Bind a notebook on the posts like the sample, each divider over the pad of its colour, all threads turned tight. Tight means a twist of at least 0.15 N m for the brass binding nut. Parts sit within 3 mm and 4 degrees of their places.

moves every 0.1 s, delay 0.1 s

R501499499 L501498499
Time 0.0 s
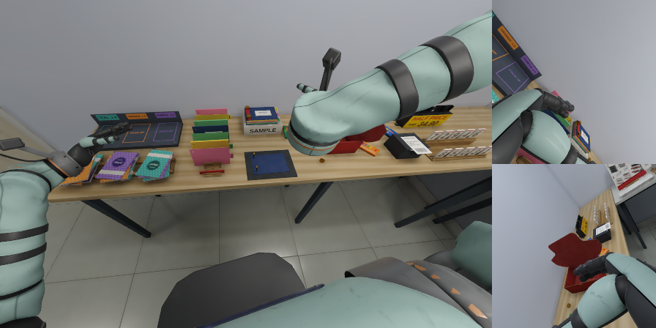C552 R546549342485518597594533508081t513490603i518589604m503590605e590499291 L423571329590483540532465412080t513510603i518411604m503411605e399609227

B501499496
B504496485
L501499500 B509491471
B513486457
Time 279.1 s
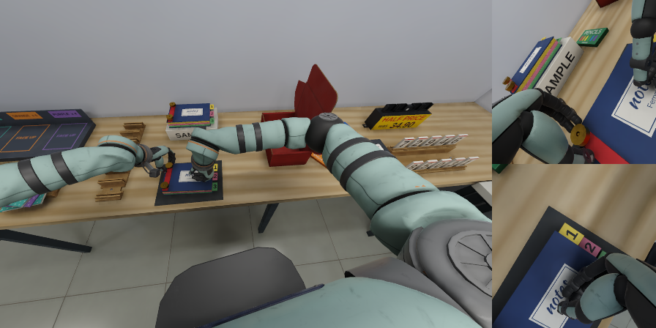C556 R462622321423562513561578490004t513531605i518548605m503547605e552567319 L437623330500600500485500401027t511480605i518440605m504440605e383559257

Lt501494500i500505500
L501500500500499500500t501500500i500505500
Lt500498499i500501500
Rm499529505 L500499500500501500500t501488496i499506498m500504499
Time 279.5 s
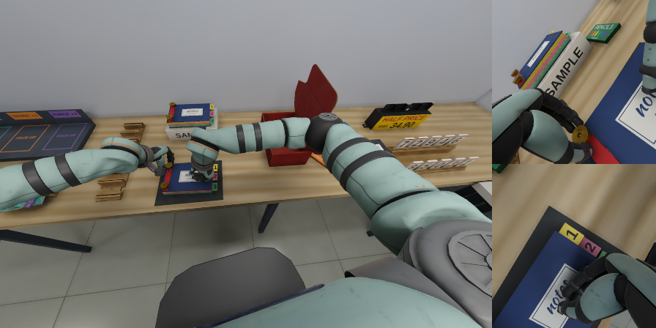C556 R461623321423562513561578490004t513531605i518548605m503547605e552567319 L437623330500600500487500401023t512477605i518444606m504440605e383559257

L500499500500508501500t503477492i499512496m500507498
L501499500500516501500t503474490i499516494m500508497
Rm499530505 L501499500499518500500t503474490i499517494m500506498
R501507500 L501499501499516499500t503473488i499519493m500506498
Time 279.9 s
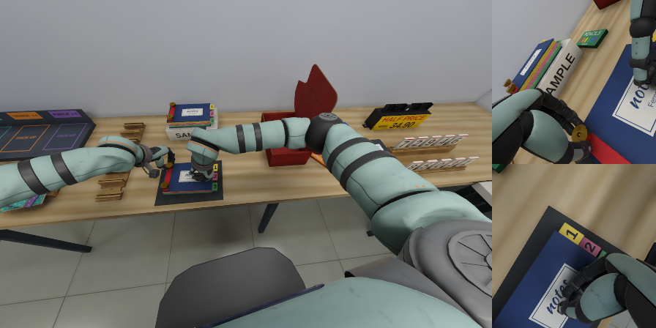C556 R462623321423562513561578490004t513531605i518548605m504547605e552567319 L438623330500600499465499406017t513474604i517444605m503445604e383557256

L501499501500513500500m500505498
Rm498530505 L500499501500511500500i500519493
L500499501500510500500
L501499501500509500500
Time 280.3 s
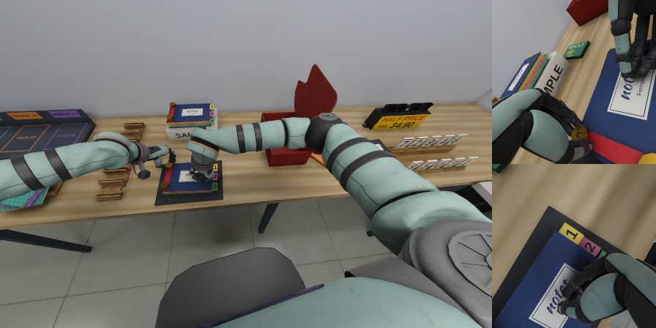C556 R461623321423562513561578490004t513531605i518548605m504547605e552567319 L437623330500600500452500412016t515473604i517444605m503445604e382555256

L501499501500509500500
L501499501500509500500t498474489
L501499501500509500500
L501498500500509500500
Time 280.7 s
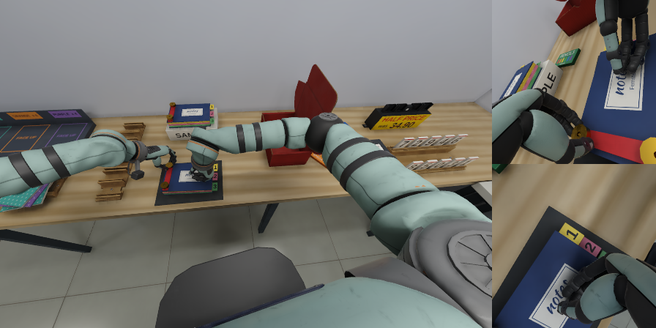C556 R461622321423562513561578490004t513531605i518548605m503547605e552567319 L437623330500600500440500420016t516473604i517444605m503445603e383555257

L501499500500509500500
L501499501500509500500t496475489
L501499501500509500500
L501499500499510500500t494475489
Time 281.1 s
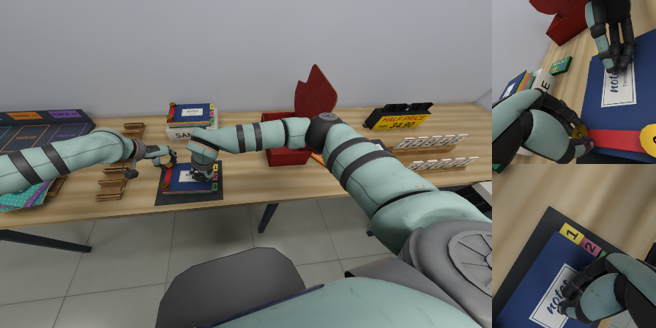C556 R461622321423562513561578490004t513531605i518548605m503547605e552567319 L437623331500600500430500428015t518473604i517444605m503445603e383556257

Rm499531505 L501499500499510500500
L500499501500509501500t493475489
L500499502500509501500
L499499502500509500500
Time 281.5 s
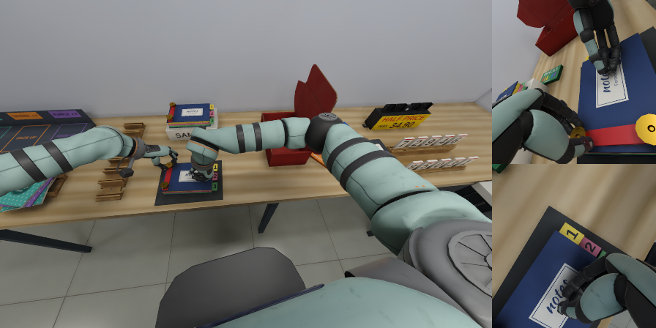C556 R461622321423562513561578490005t513531605i518548605m504547606e551567319 L438623330500600500420500441014t517472604i518446605m503444604e384558258

L499499502500509500500t492476489m501507498
Rm498530504 L500499502500509500500
L500499502500510500500
L499499502500509500500
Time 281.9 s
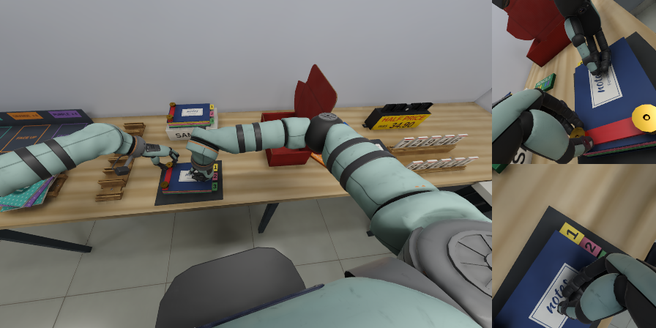C556 R461622322423562513561578490005t513531605i518548605m504547606e551567320 L438623330500600500413500451013t516471604i518448604m503444604e385560259

L499499503500505500500t491477489i500514495m501508497
hold
Lt491478489i499511496
hold
L500500501500500500500
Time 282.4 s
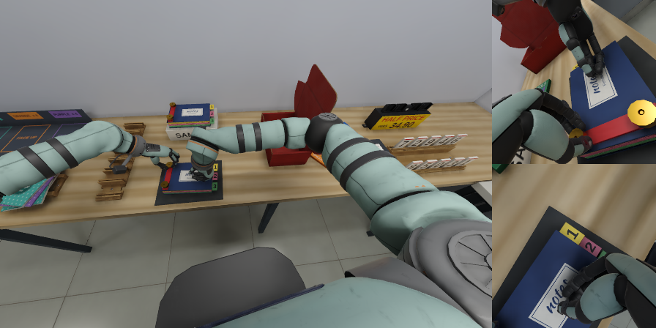C556 R461622322423562513561578490005t513531605i518548605m504547605e551567320 L438623330501600500411500455011t516471604i519450604m503443604e385561260

Rm497530504 Lt490478489m501509497
L500499502
hold
Lt495481491i500508496
L499499504t496491497i500504499m500504499
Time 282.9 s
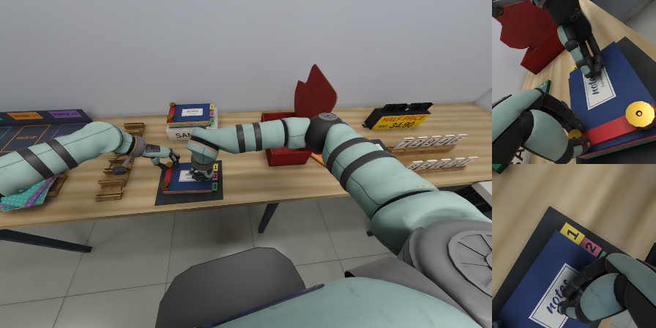C556 R461622322423562513561578490004t513531605i518548605m503547605e552567320 L438623330501600500411501455011t514470603i518451604m504443605e385561259

L498498505500500501500t500501500i500499500m499500500
Li499499500m500499500
Rm498530505 Lt498501500i499499500m500498500
Lt497501500i499499500m500497500
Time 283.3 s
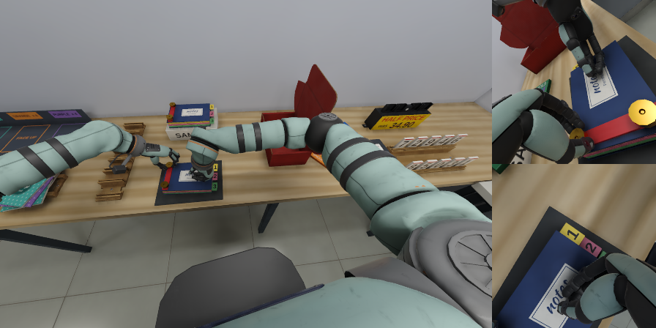C556 R461622322423562513561578490004t513531605i518548605m503547605e551567319 L438623330500600500410500455017t517474604i518447604m503441605e385561259

Lt497503500i500497500m500496500
Lt496511500i500490500m500492500
Lt495513499i499488500m500494500
Lt497511500i499490501m500497501
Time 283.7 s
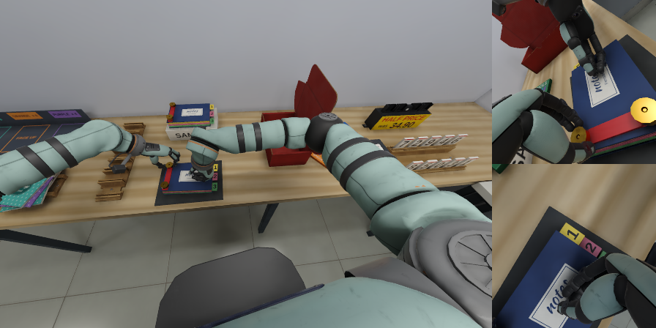C556 R461622321423562513561578489004t513531605i518548605m503547606e552567319 L438623330500600500411500455032t514482604i518439605m503435605e385560259

Lt499504500i500496500m500501500
Rm499530504 Li500500501m500502500
Li500502500
Lt500495500i500503500m500504500
L501499501500499500500t500498500i500501500m500501500
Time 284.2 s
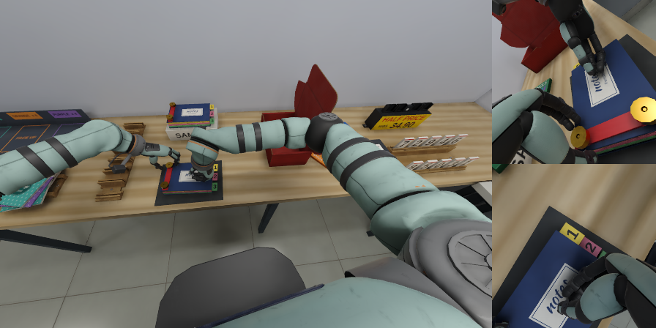C556 R461622321423562513561578489004t513531605i518548605m504547605e552567319 L438623330500600500411500455036t512486604i518436605m503436605e385560259

L501499502500494500500t501490499i500506499m500503499
L501499502500478501500t500498500i500503500m500502500
L500500501500464501500t501493499i500505499m500503499
L501499499500460500500t500503501i500499501m500499501
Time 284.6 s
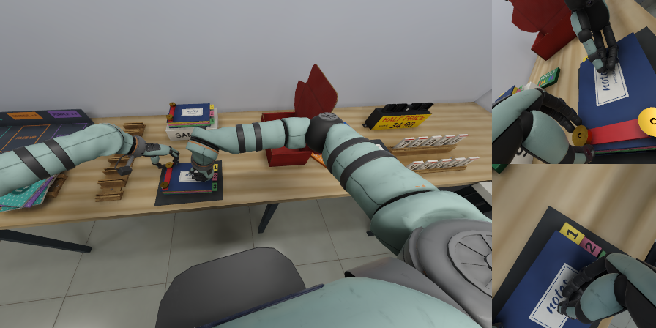C556 R461622321423562513561578489004t513531605i518548605m504547605e552567319 L437623331499600500429499430027t513480604i518440605m503439605e384556258

L502499499500459500500t500497500i500502500m500501500
L502499500500458500500t500503501i500499501m500500501
L501498501501463500500t500498500i500503500m500503500
L500498502501479500500t500496500i500504500m500505500
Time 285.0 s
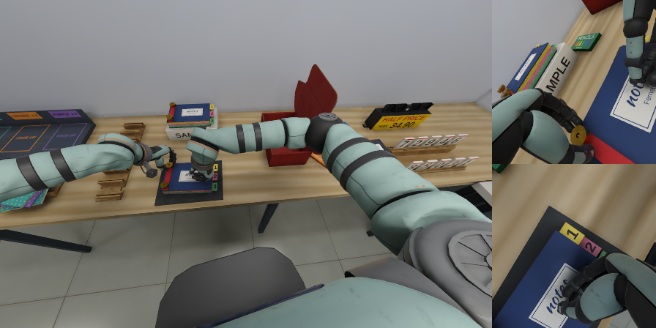C556 R461622321423562513561578489004t513531605i518548605m504547605e552567319 L438623331500600499481499402027t513480604i518441605m503440605e384557258

Li500505500m500505500
L500499500500499500500t500496500i500505500m500505500
Rm498530505 Lt500501500i500501500m500505500
Lt500499500i500502500m500501500
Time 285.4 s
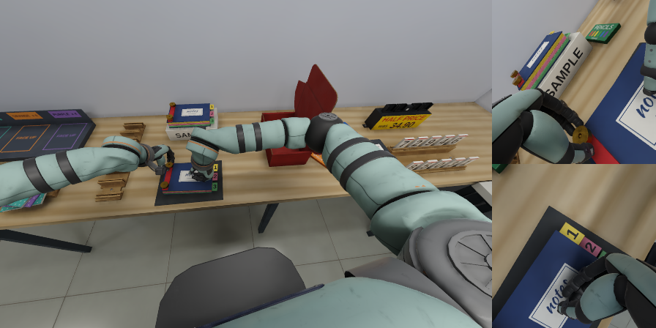C556 R461622321423562513561578489004t513531605i518548605m504547605e552567319 L438623331500600500486500401020t513478605i518444606m503445606e384557258

L500500500500503500500t501488496i500509497m500503498
L501500500500510500500t502478493i499515495m500506497
L501499500500516500500
L500499500500518500500i499514495
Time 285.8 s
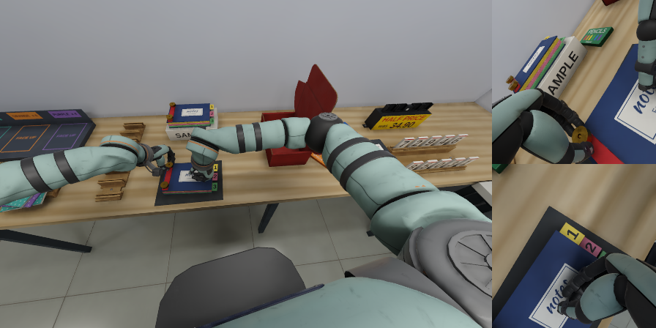C556 R461622321423562513561578489004t513531605i518548605m503547605e552567319 L438623331500600500473500404018t514476604i517445605m503447605e383556257

Rm498530504 L500499500499516500500t501479493i500515495
L500499500499512500500
L501499500500510500500t500478491i499517494m501506498
L501499500500509500500t499475490i498518493m501507497
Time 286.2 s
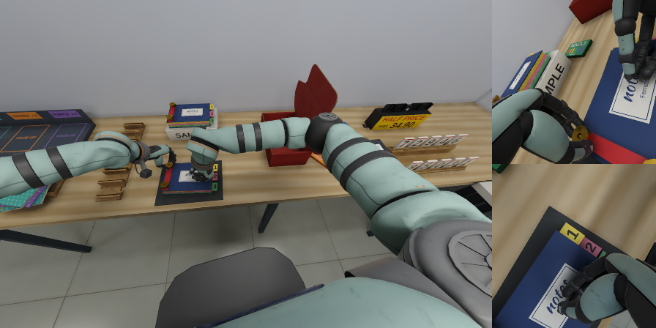C556 R461622321423562513561578490004t513531605i518548605m503547605e552567319 L438623331500600500452499412016t516475604i518446605m503447604e383554257

L501499500500509500500t499473488i498520492
L500499500500509500500m501508497
L500499500500509500500
L500499500500509500500t498474489
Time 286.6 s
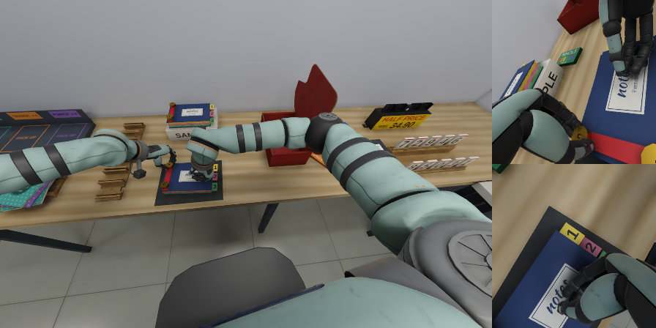C556 R461622321423562513561578490004t513531605i518548605m503547605e552567319 L438623331500600500442500418016t516475604i515445605m503447605e383553258

Rm499531505 L500499500500508500500
L500499500500505500500e502498503
Lt495474489m501507497
hold
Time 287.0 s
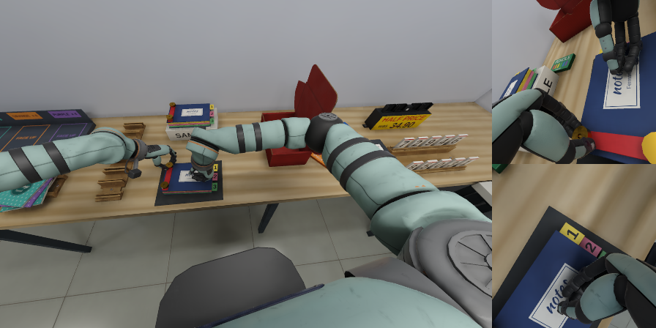C556 R461623321423562513561578489005t513531605i518548605m504547606e552567319 L438623331500600500436500423015t518475604i515445605m503448604e383552258

hold
Lt496483494i502515495m501505498
Lt499496499i501503499m500501500
L501499500500501500500t500501500i500499500m500499500
L501499500t500501500i499499500m500498500
Rm498530504 Lt499502500i499498500m500498500
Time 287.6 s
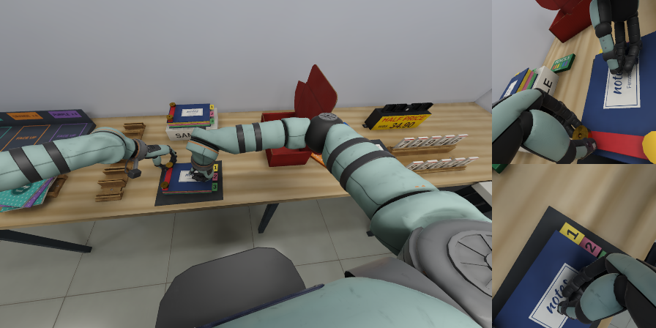C556 R461623321423562513561578489005t513531605i518548605m504547606e552567319 L438623331500600500436500423019t519476604i515443605m503446605e383553258

Lt499502500i499498500m500497500
Lt498507500i500493500m500493500
Lt496509500i502493500m501491500
Lt496507500i503495500
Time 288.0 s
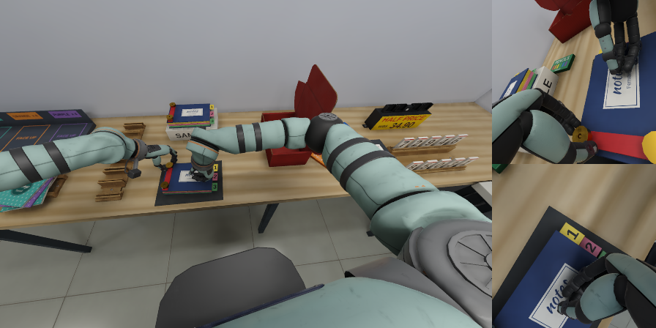C556 R461623321423562513561578489004t513531605i518548605m503547605e552567319 L438623331500600500435500424030t517482604i515438605m503440605e383553258

Lt496504500
Lt497495500i502504500m500503500
Li501505500
Li500505500m500504500
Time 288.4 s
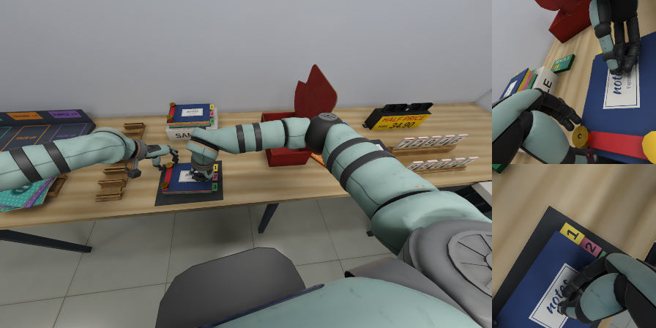C556 R461623321423562513561578490004t513531605i518548605m503547605e552567319 L438623331500600500435500424030t513482604i518439605m503439605e383553258

Lt500495500i500506500m500504500
L500499500500501500500t500496500i500506500m500504500
Lt500496500i500506500m500504500
L501499500t500501500i500502500m500504500
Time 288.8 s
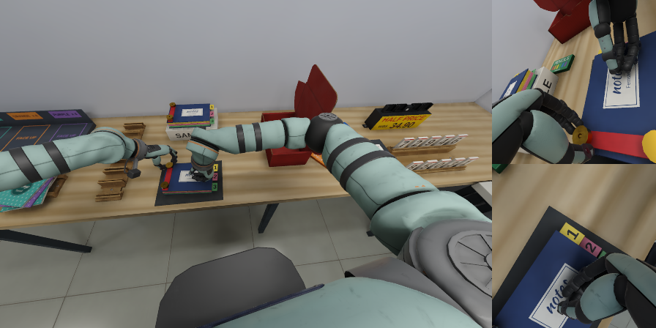C556 R461623321423562513561578490004t513531605i518548605m503547605e552567319 L437623331500600500435500424022t513478605i518444606m503443605e383553258

L501499500500501500500i500501499m500504500
L501499500500502500500m500504500
L500499499500507500500m500502500
L500499499500513500500t501489497i500508498m500502499
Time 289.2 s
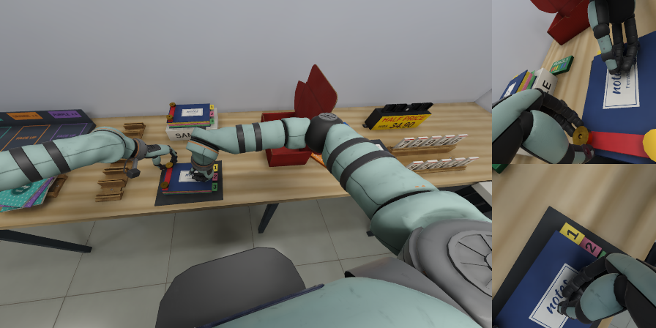C556 R461623321423562513561578489004t513531605i518548605m503547605e552567319 L438623331500600500431500428022t513479604i518444605m503446605e383553258

L501499499500514500500t502479494i499515496m500505498
Rm499531504 L501499500500512500500t503472489i499520493m501508496
L500499500499510500500t502481494i499514496m501506498
L501499500499509500500t501482494i499514495
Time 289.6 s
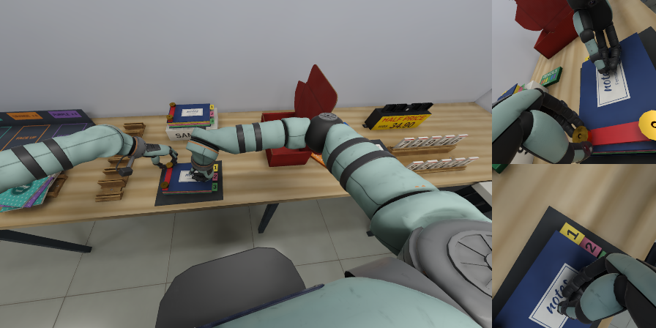C556 R461623321423562513561578489004t513531605i518548605m504547605e552567319 L438623331500600500418500442016t514475604i518445605m503447605e384556259

L501499500500506500500
Rm499531505 L501499500500504500500t500480493i499515495
L501499499500503501500t500477491i500517494m500506497
L501499499500503500500t500475490i500519493m500507497
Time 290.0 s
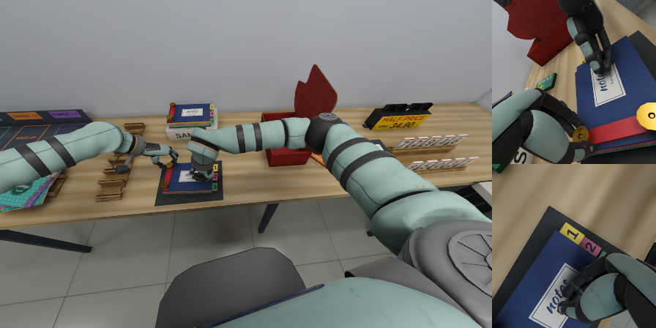C556 R461623321423562513561578489004t513531605i518548605m504547605e552567319 L438623331500600500414500448016t514476604i517446605m503447605e385557260

L501499500500503500500t500474489i499520492
L501499500500503500500i498519492
Rm498531504 L501499500500499500500
hold
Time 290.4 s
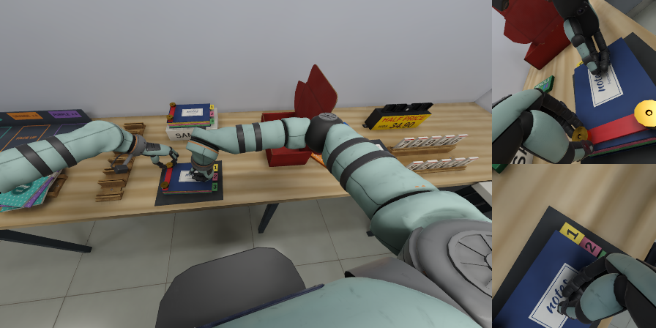C556 R461623321423562513561578489005t513531605i518548605m504547605e552567319 L438623331500600500413500450016t514476604i516446605m503447605e385558260

hold
hold
hold
L500499500500503500500t499480493i500515495m501505498
L500499501501506500500t498482494i501514495
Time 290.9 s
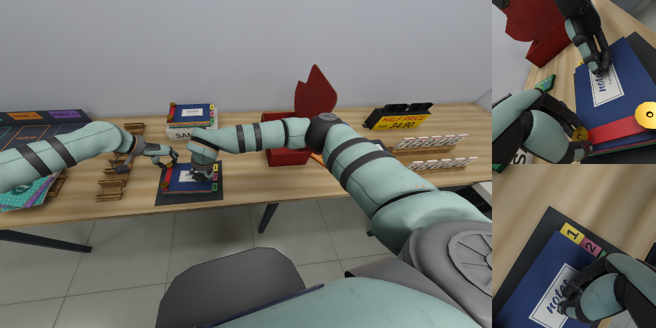C556 R461623321423562513561578490004t513531605i518548605m503547605e552567319 L438623331500600500413500451016t514475604i517446605m503447605e385558260

L501499501500508500500
L501499500500509501500t498479492i500516494
L501499500500509500500t498476490i498517493m501506497
Rm498531505 L501499500500509500500t498474489i498519492m501507497
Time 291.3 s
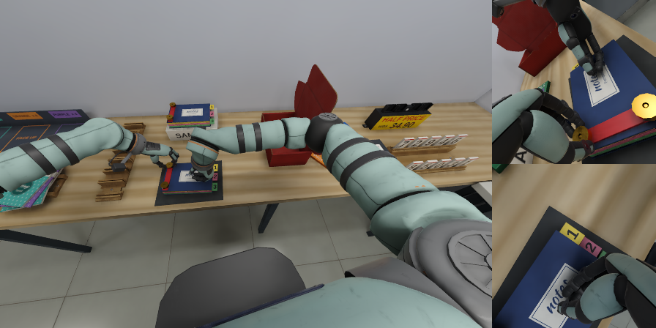C556 R461623321423562513561578489004t513531605i518548605m503547605e552567319 L438623331500600500407500462016t515476604i519446605m503448605e387560261

L501499500500507500500t497474489
L501499500500505500500
L501499500500504500500
L501499500500503500500
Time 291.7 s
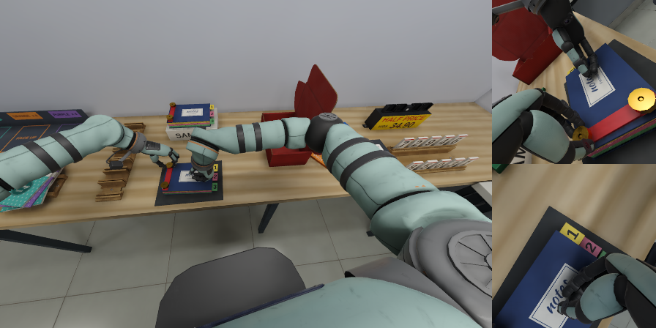C556 R461623321423562513561578490005t513531605i518548605m503548606e552567319 L438623331500600500405500470015t516475604i519447605m503448604e388561262

L501499500500503500500
Rm498530504 L500499501500504500500t495474489i497517493
L500499501500506500500
L500499502500508501500
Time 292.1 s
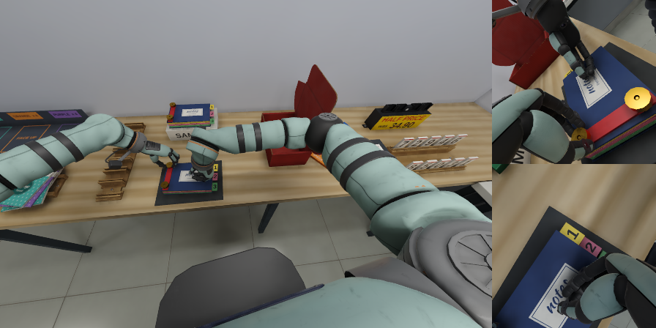C556 R461623322423562513561578490005t513531605i518548605m503548606e551567319 L438623331500600500403500478015t515475604i517448605m503446605e388562263

L500499502500509501500
L500499502500509500500
L500499503500507500500t495475489m501509496
Rm499529504 L500499503500504500500
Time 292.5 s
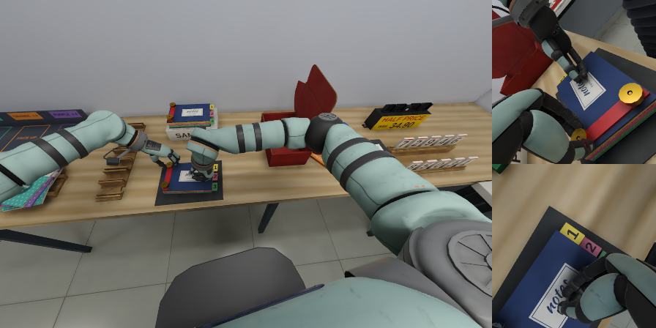C556 R461623322423562513561578490005t513531605i518548605m503548606e552567319 L438623331500600500401500488015t516475604i516448605m503447605e390563265

L500499502500503500500
L500499502500503500500t493475489
Rm498529504 L500499503500503501500
L500499502501504501500
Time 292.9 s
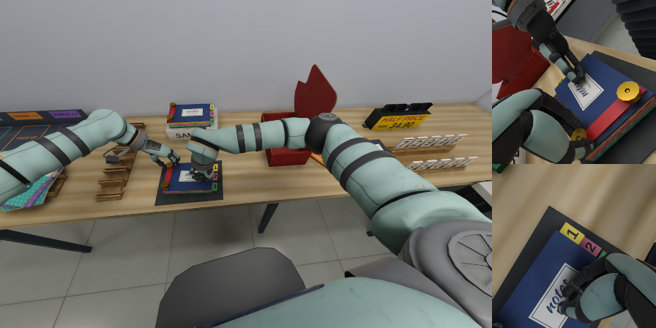C556 R461623322423562513561578490004t513531605i518548605m504547605e552568319 L438623331500600500400500492015t516475604i516448605m503447605e391563266

L501499500500499500500t492475489
hold
Rm498530505
Lt491475489
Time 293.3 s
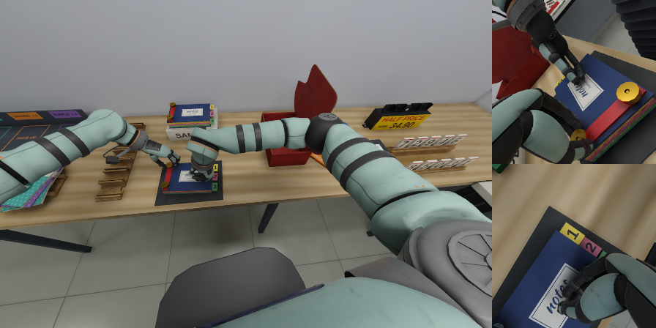C556 R461623321423562513561578490004t513531605i518548605m503547605e552567319 L438623330500600500400500491015t515475604i516448605m503446605e391563265

hold
L501499500
hold
hold
hold
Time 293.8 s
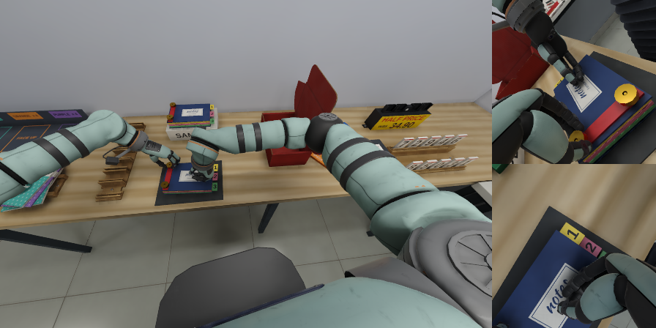C556 R461623322423562513561578490004t513531605i518548605m504547605e552567320 L438623330500600499400500491013t512474604i516452604m503445605e390563265

Li501511495m501511495
Lt497479491i500510496m501510496
L500499504t497490497i500504499m500505499
L500499505500501500500t500501500i499499501m499500500
Li499498500m499499500
L500499504500501500500t499501500i499498500m500498500
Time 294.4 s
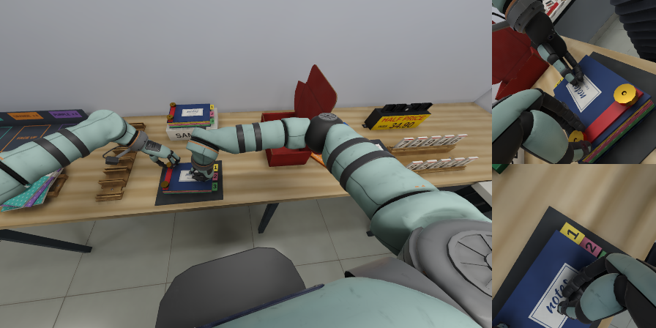C556 R461623322423562513561578490004t513531605i518548605m504547605e551568320 L438623330500600499400500492016t513476604i518451604m503444605e391563266

Lt498501500i499498500m500498500
Lt498503500i499497500m500496500
L501499502500499500500t498510500i499489500m500491500
Lt499511500i500486500m500493500
